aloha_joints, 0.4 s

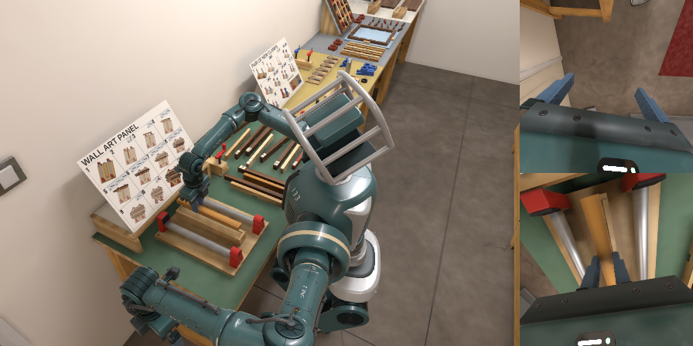R joints 106 16 -110 88 -73 75 82, 475 -33 117, 1 0 -100, -25 -97 0, 23. L joints -2 117 3 104 117 -84 79, 370 448 230, 0 -1 -100, -90 43 0, 110. Torso joints 321. Base. Camera 69 730 1059, 17 -71 -68, -97 -23 1
[-0.034, 2.046, 0.053, 1.816, 2.042, -1.470, 1.371, 1.00, 1.855, 0.272, -1.927, 1.531, -1.281, 1.313, 1.431, 0.21, 0.321, 0.000, 0.000, 0.000]

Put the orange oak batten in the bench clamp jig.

[-0.034, 2.046, 0.052, 1.816, 2.042, -1.470, 1.372, 1.00, 1.797, 0.263, -1.932, 1.493, -1.264, 1.305, 1.401, 0.00, 0.321, 0.000, 0.000, 0.000]
